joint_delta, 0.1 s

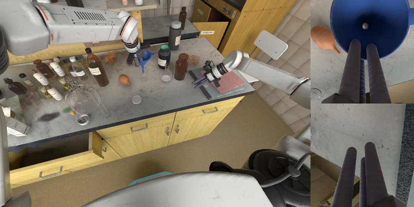R joints 72 81 96 93 106 73 -64, 593 -404 49, 20 62 -76, 71 -63 -33, 19. L joints 122 4 53 75 104 59 42, 730 -87 182, 34 -17 -92, -4 -98 17, 15. Torso joints 781. Camera 126 -22 628, 55 -15 -82, -26 -97 0

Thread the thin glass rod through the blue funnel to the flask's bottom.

L495500497504495491508496
